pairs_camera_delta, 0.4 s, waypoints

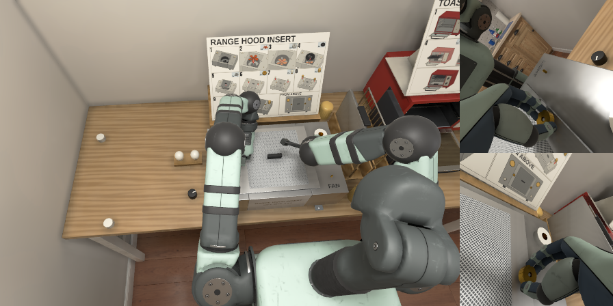R 279 -1 957, -1 49 87, 61 -69 39, 16, tips 9 22 104, 19 51 105, 5 50 105, -8 35 48. L 37 16 942, -1 50 87, 6 -87 50, 17, tips 19 -24 104, 19 -55 106, 4 -53 105, -9 -36 47. Base. Camera 975, 1 -49 -87

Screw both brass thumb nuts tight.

R: position x=+0 y=+0 z=+0 rotation rx=+0.0 ry=+0.0 rz=+0.2 grip=-15 thumb thumb_x=+11 thumb_y=+25 thumb_z=-9 index index_x=-2 index_y=-12 index_z=-5 middle middle_x=+0 middle_y=-11 middle_z=-5 ring ring_x=+0 ring_y=+1 ring_z=-1 | L: position x=+1 y=+0 z=-1 rotation rx=+0.0 ry=+0.8 rz=+1.4 grip=+3 thumb thumb_x=-1 thumb_y=+1 thumb_z=+0 index index_x=+0 index_y=-2 index_z=+0 middle middle_x=+0 middle_y=-2 middle_z=+0 ring ring_x=+0 ring_y=+0 ring_z=+0 | base forward=+0 left=+0 turn_left=+0.0
